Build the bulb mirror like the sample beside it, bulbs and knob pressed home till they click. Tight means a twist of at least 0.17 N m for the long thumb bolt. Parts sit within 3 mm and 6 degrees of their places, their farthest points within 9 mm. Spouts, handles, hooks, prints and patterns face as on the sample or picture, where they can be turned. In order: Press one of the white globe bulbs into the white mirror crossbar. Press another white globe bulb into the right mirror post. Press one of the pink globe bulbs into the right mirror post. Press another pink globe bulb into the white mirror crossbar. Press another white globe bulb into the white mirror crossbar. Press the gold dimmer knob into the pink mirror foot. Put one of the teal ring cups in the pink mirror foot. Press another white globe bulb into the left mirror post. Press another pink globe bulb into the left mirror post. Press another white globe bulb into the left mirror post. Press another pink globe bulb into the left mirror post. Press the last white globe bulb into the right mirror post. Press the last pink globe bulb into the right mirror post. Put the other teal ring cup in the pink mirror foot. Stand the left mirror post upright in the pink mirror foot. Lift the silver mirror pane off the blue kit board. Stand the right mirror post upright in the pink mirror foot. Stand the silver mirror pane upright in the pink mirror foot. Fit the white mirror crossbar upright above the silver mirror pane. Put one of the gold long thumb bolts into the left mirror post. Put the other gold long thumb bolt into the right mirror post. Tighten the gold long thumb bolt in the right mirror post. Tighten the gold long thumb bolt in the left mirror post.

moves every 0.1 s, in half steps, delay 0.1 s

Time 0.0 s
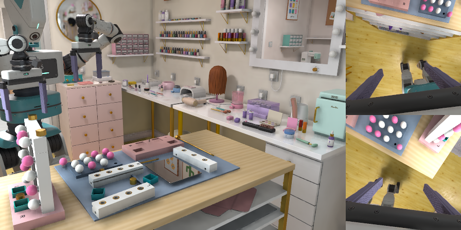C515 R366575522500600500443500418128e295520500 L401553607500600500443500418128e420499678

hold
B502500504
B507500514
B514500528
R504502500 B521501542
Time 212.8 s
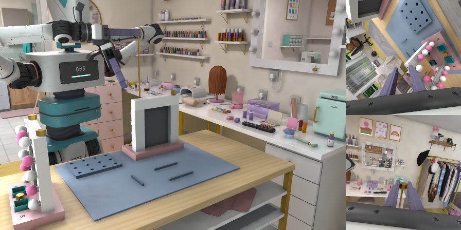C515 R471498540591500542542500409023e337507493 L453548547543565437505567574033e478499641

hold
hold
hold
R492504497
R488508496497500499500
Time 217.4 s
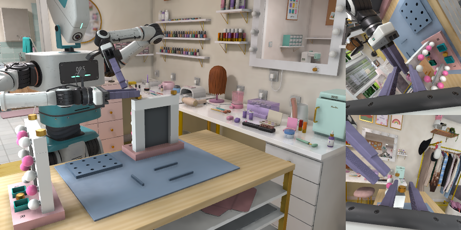C515 R468553538591502542542499409033e336550485 L453548547543565437505567574033e478499641

R461494449488498524500e456410508 L500500500500500500503
R453496439484498530500e450418514 L506502498502492506500
R446498427480498536500 L511504495506482515500
R439502415477498540500 L517506493510472524500
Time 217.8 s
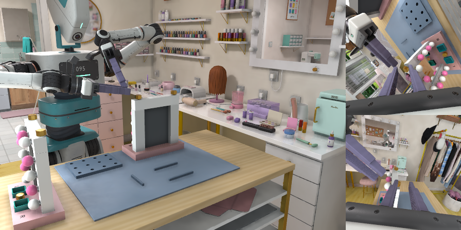C515 R457551526587527542544498410033e323526488 L454549547544567440500566575036e478499639

R433502411478496542500 L525508492513460531500
R431500412477496544500 L528510488515454535500
R430498410476498542500 L528510488515454537500
R429498413476498542500 L526510489516454539500
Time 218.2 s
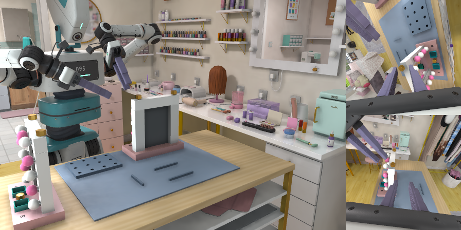C515 R444551508574555538546499411033e319519491 L459550545541581459467556576036e476499633

R430496414476496542500 L525508487516452539500
R437496422479496539500 L525508487513452538500
R444496432482496534500e528462510 L523508488513454536500
R456496447486496528500e527472508 L521506489514458533500e479506459
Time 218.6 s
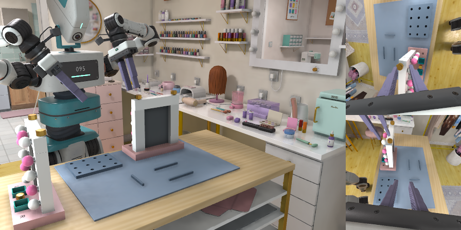C515 R428551490553580528548500412033e322512493 L464552542525595483427530562036e473502623

R466496460488496522500e525488503 L517504489512462530500e472494464
R478498474491496515500e517496499 L513500490509470522500e475492471
R494500490 L511500491507476517500e481500475
L507500495503484512500
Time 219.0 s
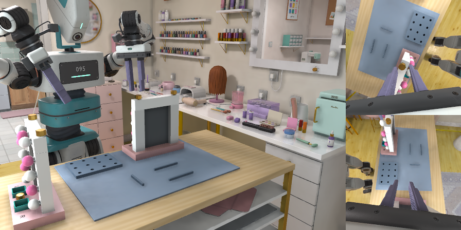C515 R419550480538590522550500413033e327508493 L468553540504600499407504538036e467503613

hold
hold
hold
hold
